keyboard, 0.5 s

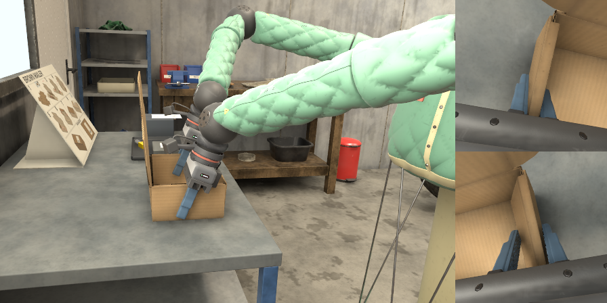R -122 344 1005, -40 91 -11, -18 4 98, 33. L -85 367 789, -36 93 -8, -19 1 98, 9. Base. Camera 1248, 1 28 96, 100 -4 0

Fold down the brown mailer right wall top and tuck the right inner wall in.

R> a2 f9 w15 i3 x33 L> s1 x6
